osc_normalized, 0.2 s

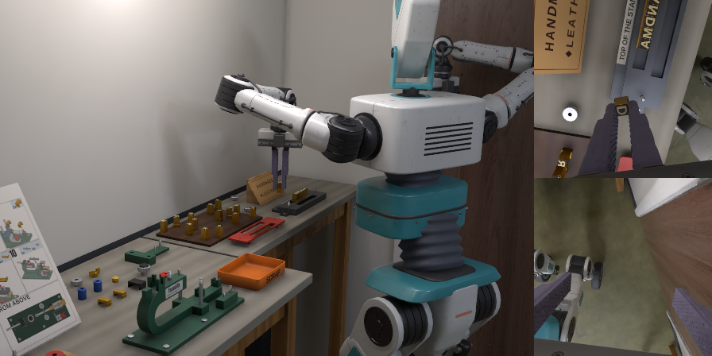R 281 -340 240, 0 0 -100, 0 -100 0, 128. L 468 111 86, -1 0 -100, -69 -73 0, 14. Base. Camera -1238 1365 632, 79 -56 -24, -57 -82 2

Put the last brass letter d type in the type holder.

[0.000, 0.000, 0.000, 0.000, 0.000, 0.000, -1.00, 0.054, -0.218, -0.005, 0.001, 0.000, -0.314, 1.00, 0.000, 0.000, 0.000]
